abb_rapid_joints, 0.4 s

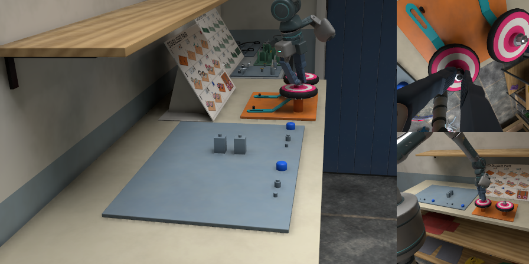R joints 58 53 90 -22 42 -155, 298 -538 118, -24 -9 -97, -87 -41 25, 15. Torso joints 320. Base. Camera 818 1022 536, -10 -93 -34, -99 13 -5
MoveAbsJ [57.6,53.3,89.9,-22.1,41.5,-155.5], vmax, fine, tool0;
g_MoveTo 14.7;
Set_torso [319.8];
Set_base [0.0,0.0,0.0];

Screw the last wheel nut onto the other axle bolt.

MoveAbsJ [57.8,54.3,87.6,-19.8,45.1,-147.5], vmax, fine, tool0;
g_MoveTo 0.0;
Set_base [0.1,0.2,0.0];
